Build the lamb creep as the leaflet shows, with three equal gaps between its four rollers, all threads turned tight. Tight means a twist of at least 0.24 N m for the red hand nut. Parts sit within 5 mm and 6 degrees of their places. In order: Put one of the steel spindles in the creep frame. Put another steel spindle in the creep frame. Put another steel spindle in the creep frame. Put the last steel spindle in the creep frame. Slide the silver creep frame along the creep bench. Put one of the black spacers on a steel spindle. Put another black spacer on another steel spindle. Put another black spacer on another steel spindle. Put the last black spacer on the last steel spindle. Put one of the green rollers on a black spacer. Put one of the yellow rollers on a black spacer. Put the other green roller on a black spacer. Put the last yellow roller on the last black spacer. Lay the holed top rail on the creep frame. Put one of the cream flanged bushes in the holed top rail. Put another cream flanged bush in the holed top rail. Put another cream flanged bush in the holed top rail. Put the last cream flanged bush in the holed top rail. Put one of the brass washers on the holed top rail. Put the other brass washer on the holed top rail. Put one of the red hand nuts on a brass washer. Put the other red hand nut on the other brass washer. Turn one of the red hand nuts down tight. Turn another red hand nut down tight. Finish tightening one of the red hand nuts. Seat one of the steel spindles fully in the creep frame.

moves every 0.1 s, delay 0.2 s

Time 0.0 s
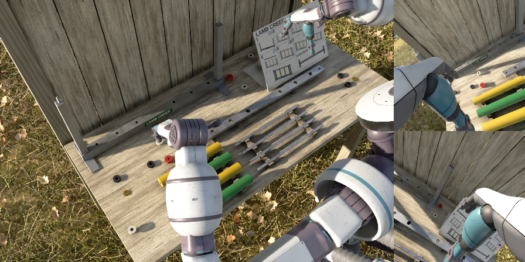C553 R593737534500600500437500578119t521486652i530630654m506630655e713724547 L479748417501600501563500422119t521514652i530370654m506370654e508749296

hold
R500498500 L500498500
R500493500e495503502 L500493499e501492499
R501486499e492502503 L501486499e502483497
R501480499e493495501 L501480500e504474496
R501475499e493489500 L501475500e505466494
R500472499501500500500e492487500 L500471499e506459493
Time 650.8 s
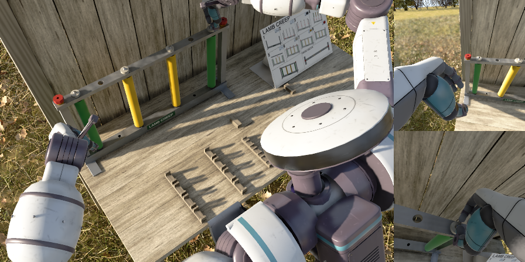C553 R509733557500600501466499594001t524543633i527574635m509554593e628673491 L413723408524588541586500450042t521473653i534411655m509411654e419700258

R500504500
R499502500
hold
hold
hold
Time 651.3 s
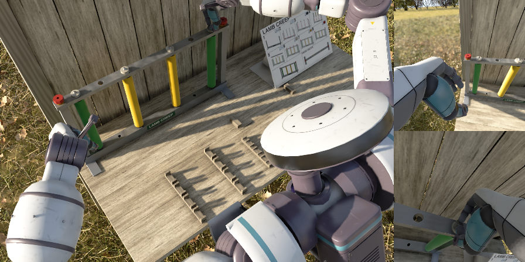C553 R509734557500600501466499594001t524543633i527574635m509554593e627673491 L413723408524588541586500450042t521473653i534411655m509411654e419700258

R501502500
R501504500
R500507500
R500508500
R500511499
R500513499i500501502
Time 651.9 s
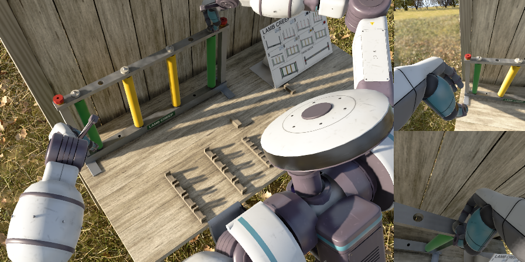C553 R509735557499600501466499594001t524543633i527574634m509554593e628673491 L413723408524588541586500450042t521473653i534411655m509411654e419700258

R500514500t500499501i499501503
R500516500t500502500i500500501m500500499
R500517500t501506498i501496499m500500496
R501518501t501510496i501492497
Rt502510496i501491497m500500496
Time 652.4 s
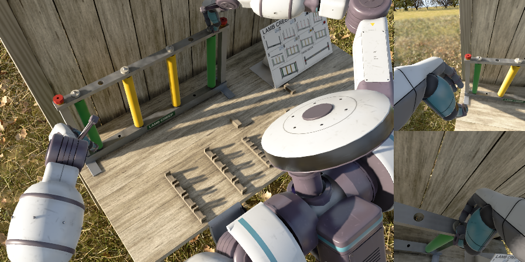C553 R509736557499600502466498594000t524544631i527574633m509554593e628674491 L413723407524588541586500450042t521473653i534411655m509411654e419700258

R500518502t502511496i501490497m500500496
Rm500500496
Rm500500496
Rm500500496
Rm500500496
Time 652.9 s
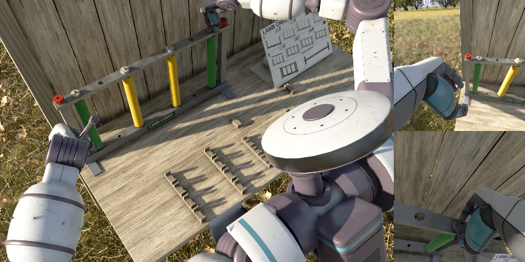C553 R509736557499600502466498594000t524545630i527573632m509554585e628674491 L413723407524588541586500450042t521473653i534411655m509411654e419700258

hold
R499503503500500500500t502510497m500500497
hold
Rt502511496m500501498
Rt502512495i502491496
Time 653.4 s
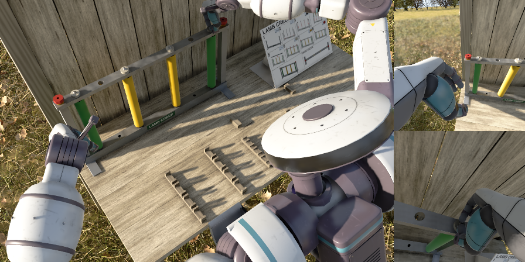C553 R509736557498600502465498594000t524545632i527572633m509555580e628674491 L413723408524588541586500450042t521473653i534411655m509411654e419700258

R500501501t502513495m500501499
hold
R499501501
hold
hold
